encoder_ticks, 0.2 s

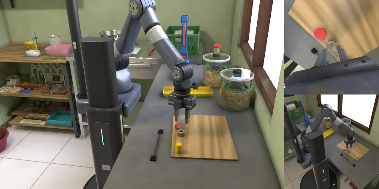R joints 125 44 86 1 50 73, -210 -384 87, 1 0 -100, -32 -95 0, 39. Torso joints 574. Base. Camera -1236 -492 681, 88 24 -41, 25 -97 -5
3473,2551,3029,2055,2613,2881,39,574,0,0,2048

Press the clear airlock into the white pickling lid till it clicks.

3446,2507,3015,2054,2671,2909,28,574,0,0,2048
